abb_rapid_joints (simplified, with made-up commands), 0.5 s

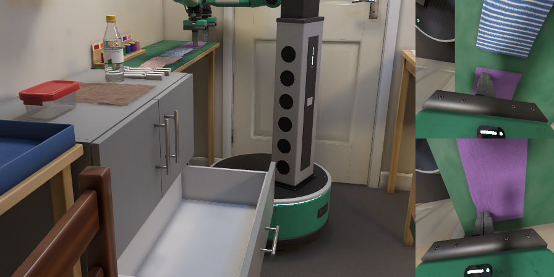R joints 19 17 -22 76 22 -89 82, 576 -269 815, 0 0 -100, 91 41 0, 0. L joints 41 2 -79 69 42 -80 1, 494 -81 815, -1 0 -100, 91 42 -1, 0. Torso joints 847. Base. Camera -1031 1769 1127, 58 -75 -32, -79 -62 0
T_ROB_R: MoveAbsJ [19.4,17.4,-22.2,76.3,22.5,-88.9,81.9], v10, fine, tool0;
T_ROB_R: g_MoveTo 0.3;
T_ROB_L: MoveAbsJ [41.0,2.1,-78.9,68.9,41.5,-80.0,0.9], v10, fine, tool0;
T_ROB_L: g_MoveTo 0.0;
Set_torso [846.8];
Set_base [0.0,0.0,0.0];

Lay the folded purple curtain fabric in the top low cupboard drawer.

T_ROB_R: MoveAbsJ [20.0,17.5,-21.9,78.0,22.8,-91.2,82.2], v40, fine, tool0;
T_ROB_R: g_MoveTo 40.3;
T_ROB_L: MoveAbsJ [41.7,2.7,-78.2,71.1,42.1,-82.1,1.7], v40, fine, tool0;
T_ROB_L: g_MoveTo 41.1;
